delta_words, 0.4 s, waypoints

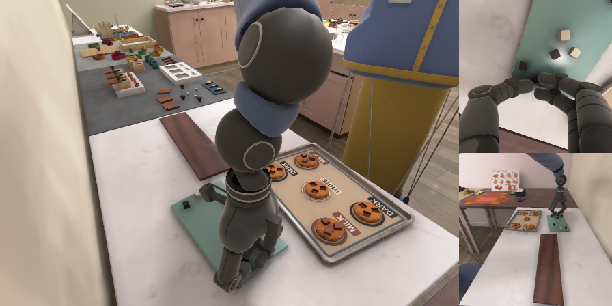R 16 421 249, 0 100 0, 60 0 80, 3, tips 0 -15 158, 15 14 160, -15 9 159. Camera 1219, -3 58 82, 100 5 0

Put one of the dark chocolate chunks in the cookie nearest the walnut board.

R right 1 up 15 away 1 tipaway 0 close 3t500503499i500496498m500501500
